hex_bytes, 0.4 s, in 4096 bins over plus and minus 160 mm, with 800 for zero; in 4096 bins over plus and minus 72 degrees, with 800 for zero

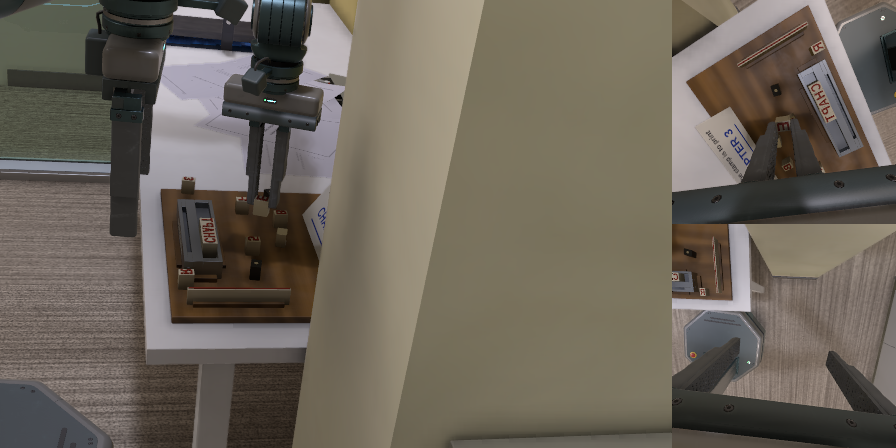R -151 413 827, 0 100 0, 10 0 -100, 128. L -27 569 1173, 1 100 0, -99 1 15, 20. Camera 686, 6 45 89, 99 -13 0

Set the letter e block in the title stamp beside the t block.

800800800800800800000703A197FA8058036ACE26
